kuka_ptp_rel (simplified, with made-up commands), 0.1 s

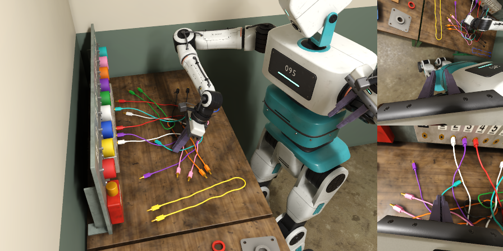R joints 85 37 -106 119 49 -86 112, 475 -183 26, 45 -21 -87, -41 -91 0, 1. L joints 135 86 -70 138 154 -101 77, 164 221 340, 3 -41 -91, 4 -91 41, 28. Torso joints 384. Base. Camera 896 660 953, -37 -66 -65, -87 49 0

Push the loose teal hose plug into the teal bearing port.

R: PTP_REL {A1 -0.78, A2 -2.95, A3 1.56, A4 -3.58, A5 1.85, A6 -2.89, A7 3.84}
R: GRIP(0.0)
L: GRIP(28.7)
